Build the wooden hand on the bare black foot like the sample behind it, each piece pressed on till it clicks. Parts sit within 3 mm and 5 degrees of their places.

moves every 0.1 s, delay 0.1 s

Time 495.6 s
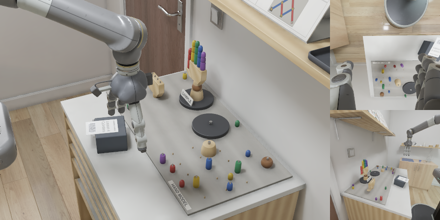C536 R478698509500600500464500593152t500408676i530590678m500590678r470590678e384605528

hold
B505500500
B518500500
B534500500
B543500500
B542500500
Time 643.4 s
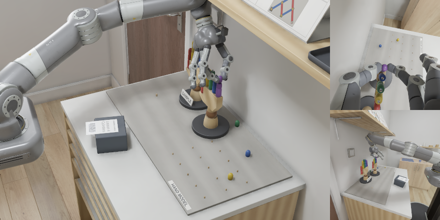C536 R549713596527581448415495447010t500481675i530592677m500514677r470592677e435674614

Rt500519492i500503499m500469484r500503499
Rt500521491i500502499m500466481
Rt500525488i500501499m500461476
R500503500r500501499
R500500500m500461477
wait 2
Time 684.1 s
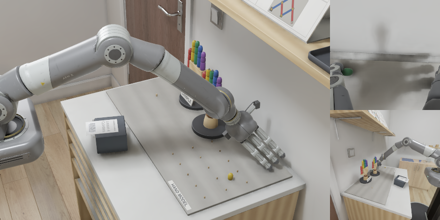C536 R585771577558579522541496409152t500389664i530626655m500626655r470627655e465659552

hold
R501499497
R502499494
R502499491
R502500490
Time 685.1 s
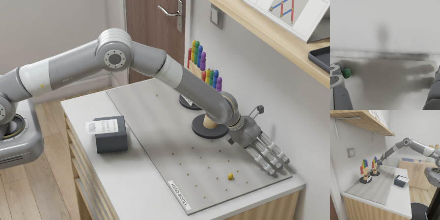C536 R587771569558579522540496409152t500389664i530626655m500626655r470627655e466661546

R503500488
R502500489
R502500490
R502500492
R502500493
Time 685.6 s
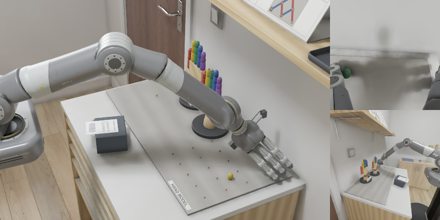C536 R588771563557579522541496409152t500389664i530626655m500626655r470627655e467662543

R501500495
R501500497
R500499501
R499498504
R498494506
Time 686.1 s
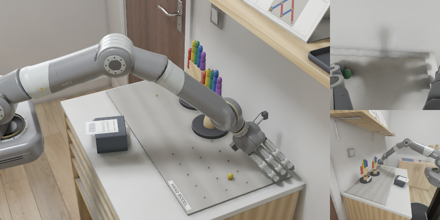C536 R589771562558579522541496409152t500389664i530626655m500626655r470627655e467662542

R498489506
R498483507
R498479508
R498480510
R498485509
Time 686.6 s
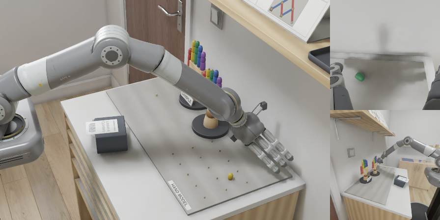C536 R588763566558579522540496409152t500389664i530626655m500626655r470627655e464657545

R499492506
hold
hold
hold
R496494498501502502500t500518510i500498501m500466521r500498502
R493489496502504503500t500532512m500452523
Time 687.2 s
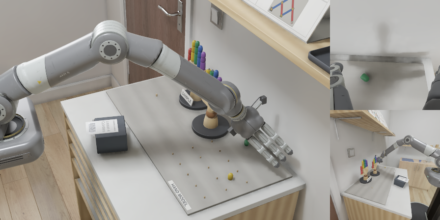C536 R587760568558579522540496409152t500389664i530626655m500626655r470627655e463654548

R491485496503506504500i500499501
R491486495504507505500t500520505m500476506
R491485496505509506500t500510501m500485501
R490485495506511508500m500488500
R489484497508514510500t500503500m500488500
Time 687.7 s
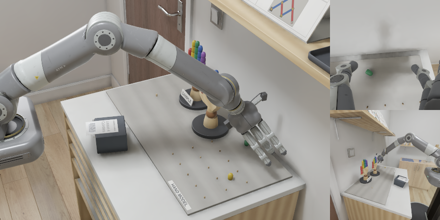C536 R582752565553582521526507404129t500421676i530625657m500574678r470625657e458647552

R489485497509517512500t500503500m500488500
R489484498511519514500t500505500m500488500
R490485498511520514500t500508499m500488500
R494492498507513509500t500510499m500488500
R498498501502504504500t500511499m500488500
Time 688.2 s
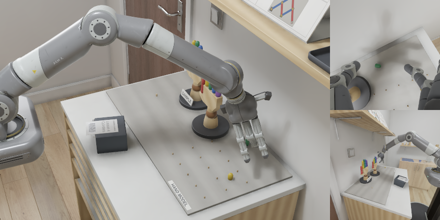C536 R576744564541589521490528404105t500428676i530625657m500556678r470625657e457646557

Rt500510500m500488500
Rt500510500m500488500
Rt500510500m500488500
Rt500511500m500488500
Rt500510500m500488500
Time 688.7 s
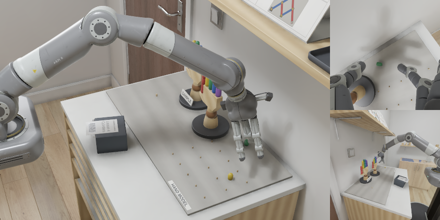C536 R576744564539590521488528405077t500440676i530625657m500540678r470625657e457646557

Rt500511500m500495500
Rt500512500m500495500
Rt500512500
Rt500512500
Rt500512500
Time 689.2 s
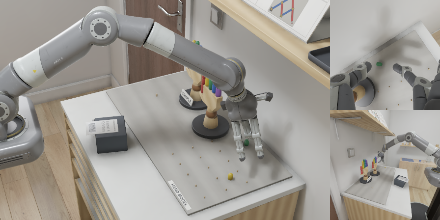C536 R576744564539590521488528405051t500456676i530625657m500530678r470625657e457646557

Rt500502500m500496499
Rt500509498i500496504m500483495r500497502
Rt500505500i500499500m500501500r500500499
R500499499501501500500i500500499m500504501r500501499
R499497498502503502500i500502498
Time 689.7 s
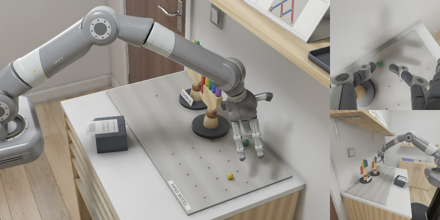C536 R576744564539590521488528405029t500467675i530623659m500519675r470622659e457646557

R499496496503506504500m500504501
R499497496504508506500
R499499497506510508500
R499500497508514510500
R499501498510518513500
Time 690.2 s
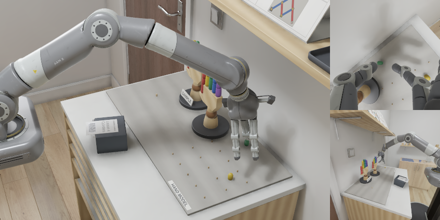C536 R575743562534591523474533409036t500469676i530625657m500528678r470625657e458648557

R500503500512522516500
R501506503514525518500
R501509504515527519500
R501512506516529520500
R501515508517530521500
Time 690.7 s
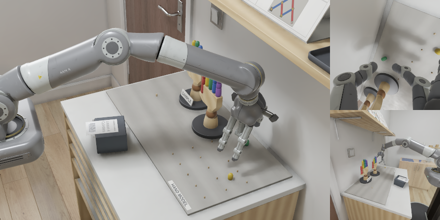C536 R575746564516592535424534445036t500469676i530625657m500528678r470625657e468667550

R502517510517529521500
R502517511516527519500
R502518511515524517500
R502516512513520514500
R502516511510517512500
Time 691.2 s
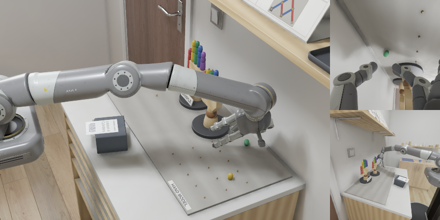C536 R575754569507584554401511495036t500469676i530625657m500528678r470625657e473684542

R502513510508513509500
R502512510506510506500
R502510508504507505500
R501507507503505503500
hold
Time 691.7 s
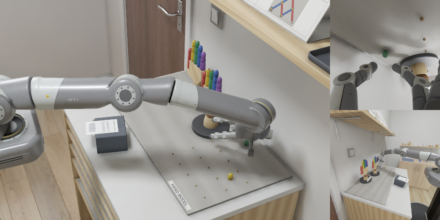C536 R576761575508577563402493520036t500469676i530625657m500528678r470625657e474694540

hold
R500500500
hold
hold
R499509501497500500500t500505500m500496500
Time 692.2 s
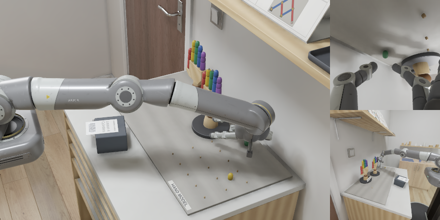C536 R576762576508576564403492522036t500469676i530625657m500528678r470625657e474693540

R499517503495501500500
R499517503496501500500t500505500m500495500
R499512501497501500500t500505500m500495500
R499508500497501500500t500505500m500496500
R500504501t500505500m500495500
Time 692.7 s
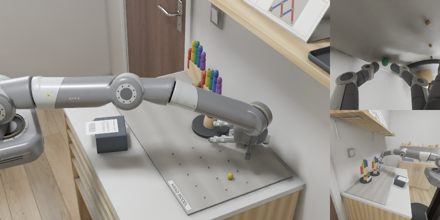C536 R576768577509580560403494523026t500474676i530625657m500523678r470625657e473693544

R500501501t500505500m500495500
Rt500505500
Rt500505500m500495500
Rt500505500m500495500
R500500500t500505500m500495500
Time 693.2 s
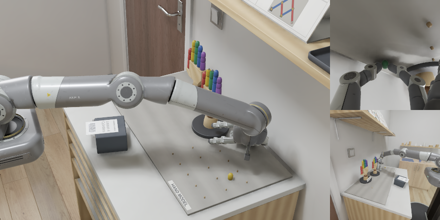C536 R576770577509581558403494524012t500481676i530625657m500517678r470625657e473692545

Rt500501499m500497498r500499501
Rt500503498i500495504m500493496r500495504
Rt500503498i500493506m500492496r500493506
Rt500505498i500493506m500493498r500493506
Ri500492506r500492506
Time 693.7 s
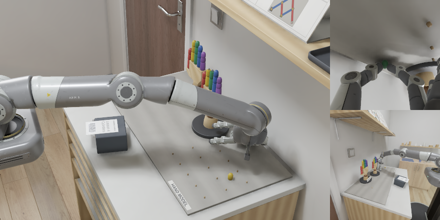C536 R576770577509581558403494524008t500483675i530621660m500514677r470621660e473692544

Ri500492506r500492506
Ri500492506r500493505
Ri500494504r500494504
R499501500
R494501499500497500500
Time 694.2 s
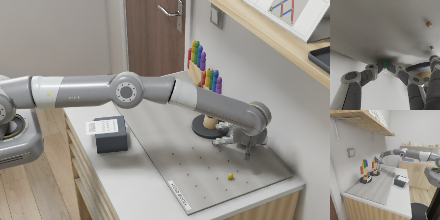C536 R576770577509581558403494524007t500483675i530609669m500514677r470610668e473692545

R487502498500494500500
R483502497500493501500
R482502497500493501500
R482502496500493500500
R482502497500493500500
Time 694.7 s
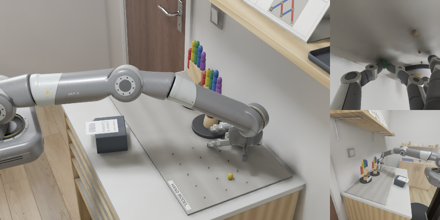C536 R570770576504580559401494514007t500483675i530608669m500514677r470609669e473686546

R482501497499493501500
R482502497499492501500
R482502497500492501500
R484502497500494501500
R490502498500496501500
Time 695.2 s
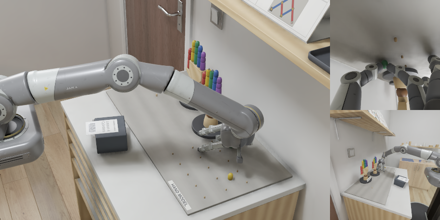C536 R560770574496580559400495500007t500483675i530608669m500513677r470609669e471678548

R495502500
hold
hold
R500500500500500500500
hold
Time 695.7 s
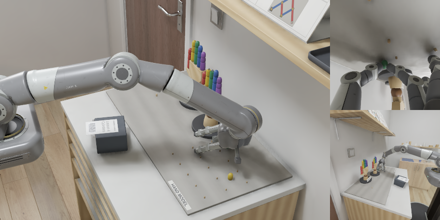C536 R558769573494580559400494498007t500483675i530608669m500514677r470609669e471678547

hold
hold
R499501501t500503499m500497499
R499501501499500501500t500501500m500499500
R499501501t500499500m500501500
R499500501t500497500m500503500
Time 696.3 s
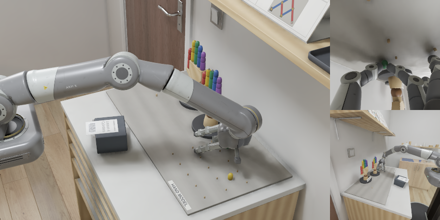C536 R558769573494581559400494498008t500483676i530608669m500514678r470609669e471678548

R500492501496499500500t500496500m500504500
R501484501491498500500t500493500i500503498m500507500r500503498
R501478504482497500500t500489500i500509494m500512500r500509494
R500480506474496500500i500512491r500512491
R500487507470496499500i500512491r500511491
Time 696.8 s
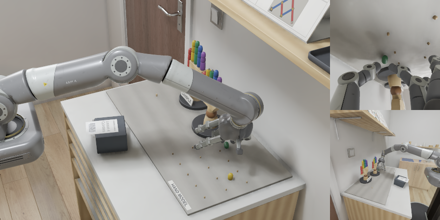C536 R558764574492588546400493496022t500476676i530611667m500521678r470612667e470674554

R500493506471497499500r500508494
R500497505476497499500i500505496r500505496
R500499504483498499500
R500500502491499500500r500501499
Ri500501499
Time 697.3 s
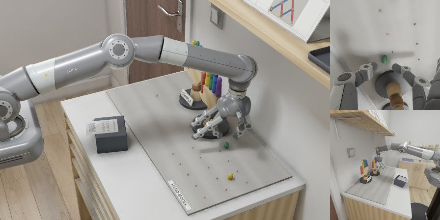C536 R558760575492600502400493494035t500470676i530624658m500528678r470624657e466675571

hold
hold
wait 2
Rt500496502m500504502
Rt500482506m500518505
Rt500459506m500539505
